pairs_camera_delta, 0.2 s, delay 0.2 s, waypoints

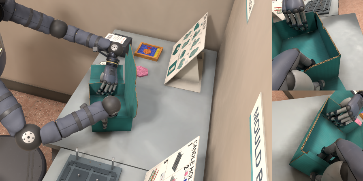R -136 148 1473, -9 80 60, -10 -60 79, 11, tips 15 36 122, 21 61 124, 5 62 124, -12 63 121, -27 61 109. L -179 5 1664, -47 77 42, -24 -58 78, 0, tips 15 -39 124, 22 -53 125, 5 -52 125, -12 -52 120, -27 -66 109. Base. Camera 1838, 11 -78 -62

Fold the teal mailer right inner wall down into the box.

R: position x=+0 y=+0 z=+3 rotation rx=-2.0 ry=-0.5 rz=+0.3 grip=+7 thumb thumb_x=+0 thumb_y=-4 thumb_z=+1 index index_x=+0 index_y=+4 index_z=+0 middle middle_x=+0 middle_y=+4 middle_z=+0 ring ring_x=+0 ring_y=+4 ring_z=+0 little little_x=+0 little_y=+4 little_z=+0 | L: position x=-3 y=+4 z=+5 rotation rx=+0.1 ry=-1.4 rz=+0.8 thumb thumb_x=+1 thumb_y=-15 thumb_z=-6 index index_x=-1 index_y=+5 index_z=-2 middle middle_x=+0 middle_y=+8 middle_z=-5 ring ring_x=+1 ring_y=+1 ring_z=+0 little little_x=+0 little_y=+0 little_z=+0 | base forward=+0 left=+0 turn_left=+0.1
